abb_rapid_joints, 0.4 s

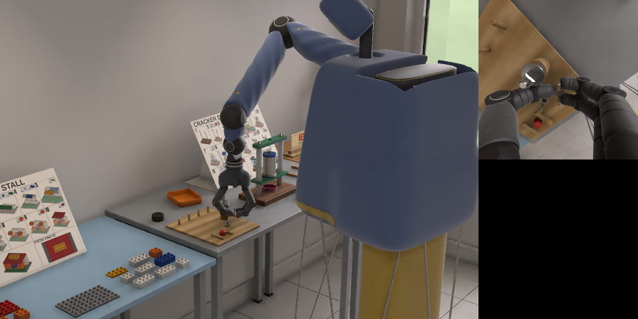R joints 104 4 -122 119 -56 -2 -30, 521 98 776, -1 0 -100, -63 -78 0, 7, tips 0 -18 158, 15 11 160, -15 13 160. Torso joints 651. Base. Camera -1339 1729 1815, 71 -63 -32, -66 -75 0
MoveAbsJ [104.3,3.6,-122.4,119.5,-55.9,-1.8,-29.7], vmax, fine, tool0;
g_MoveTo 6.9;
Set_thumb [0.0,-17.5,158.1];
Set_index [15.2,10.8,159.7];
Set_middle [-15.2,12.9,160.0];
Set_torso [651.4];
Set_base [0.0,0.0,0.0];

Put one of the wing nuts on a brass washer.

MoveAbsJ [108.8,5.7,-119.1,122.3,-57.5,2.7,-26.5], vmax, fine, tool0;
g_MoveTo 0.0;
Set_thumb [0.0,-12.7,155.4];
Set_index [15.2,6.9,157.8];
Set_middle [-15.2,8.5,157.9];
